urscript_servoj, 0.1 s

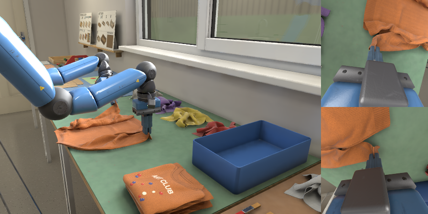R joints -4 25 82 0 -107 -79, 579 -184 818, 0 0 -100, 99 -13 0, 4. L joints 5 25 81 37 -105 -80, 579 133 847, 0 -58 -81, -100 -8 5, 3. Torso joints 633. Base. Camera 140 -965 1209, 51 80 -32, 84 -54 0
servoj([-0.0632, 0.4318, 1.4385, -0.0002, -1.8706, -1.3767]) # right
rq_move(245) # right
servoj([0.0949, 0.4281, 1.4068, 0.6444, -1.8365, -1.3931]) # left
rq_move(247) # left
set_torso([0.633])
set_base([0.000, 0.000, 0.0000])

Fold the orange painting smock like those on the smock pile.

servoj([-0.0385, 0.4270, 1.4589, -0.0050, -1.8894, -1.3367]) # right
rq_move(251) # right
servoj([0.1169, 0.4246, 1.4384, 0.6212, -1.8661, -1.3585]) # left
rq_move(248) # left
set_base([0.000, 0.000, -0.0002])
